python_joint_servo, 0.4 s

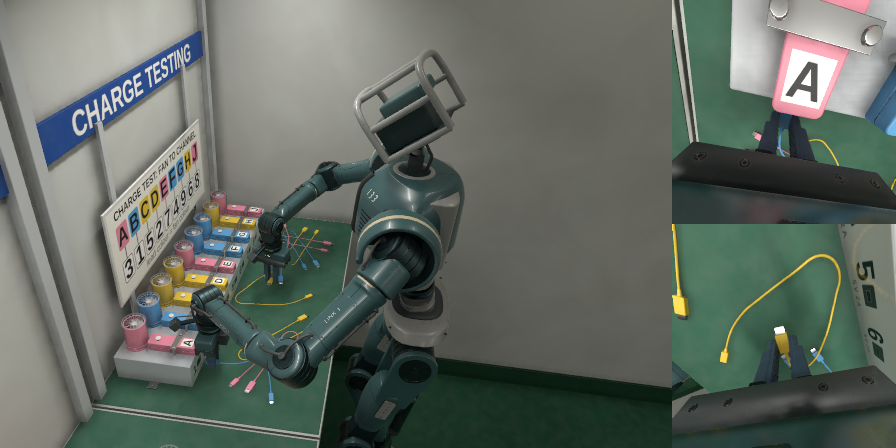R joints 57 35 -83 101 61 -83 -12, 410 -132 55, -1 -1 -100, 97 -22 0, 15. L joints 45 36 -58 85 55 -88 40, 483 221 47, 0 -1 -100, 1 -100 1, 15. Torso joints 479. Base. Camera 116 1105 1068, 7 -84 -53, -99 -12 6
right.servo_j([0.987, 0.619, -1.443, 1.756, 1.069, -1.456, -0.208])
right.gripper.move(0.015)
left.servo_j([0.780, 0.632, -1.013, 1.484, 0.966, -1.531, 0.694])
left.gripper.move(0.015)
torso.move(0.479)
base.move(0.000, 0.000, 0.000)

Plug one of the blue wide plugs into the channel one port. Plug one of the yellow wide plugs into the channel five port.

right.servo_j([0.933, 0.553, -1.331, 1.654, 1.028, -1.508, 0.518])
right.gripper.move(0.000)
left.servo_j([0.780, 0.632, -1.012, 1.483, 0.966, -1.532, 0.695])
left.gripper.move(0.000)
